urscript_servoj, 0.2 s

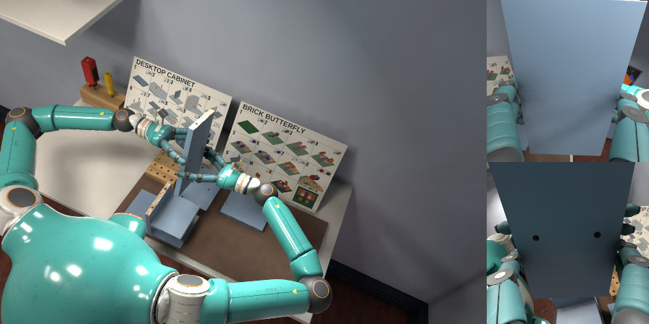R joints 57 73 -42 117 -13 37 -153, 408 -57 342, 0 100 0, 94 0 -34, 126, tips 0 -77 144, 12 75 145, -12 75 145. L joints 75 61 -54 115 -18 21 -145, 424 -50 383, 2 -100 3, -94 -1 33, 126, tips 0 79 143, 12 -76 145, -12 -76 145. Torso joints 469. Base. Camera -193 -351 1284, 58 14 -80, 41 -90 13
servoj([0.9898, 1.2748, -0.7312, 2.0340, -0.2281, 0.6482, -2.6647]) # right
rq_move(0) # right
set_thumb([0.000, -0.077, 0.144]) # right
set_index([0.012, 0.075, 0.145]) # right
set_middle([-0.012, 0.075, 0.145]) # right
servoj([1.3127, 1.0631, -0.9450, 2.0088, -0.3185, 0.3668, -2.5256]) # left
rq_move(0) # left
set_thumb([0.000, 0.079, 0.143]) # left
set_index([0.012, -0.076, 0.145]) # left
set_middle([-0.012, -0.076, 0.145]) # left
set_torso([0.469])
set_base([0.000, 0.000, 0.0000])

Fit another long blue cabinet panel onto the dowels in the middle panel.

servoj([0.9896, 1.2740, -0.7321, 2.0359, -0.2295, 0.6459, -2.6651]) # right
rq_move(10) # right
set_thumb([0.000, -0.054, 0.150]) # right
set_index([0.012, 0.059, 0.150]) # right
set_middle([-0.012, 0.058, 0.150]) # right
servoj([1.3121, 1.0632, -0.9452, 2.0096, -0.3187, 0.3661, -2.5258]) # left
rq_move(10) # left
set_thumb([0.000, 0.035, 0.151]) # left
set_index([0.012, -0.040, 0.152]) # left
set_middle([-0.012, -0.042, 0.152]) # left
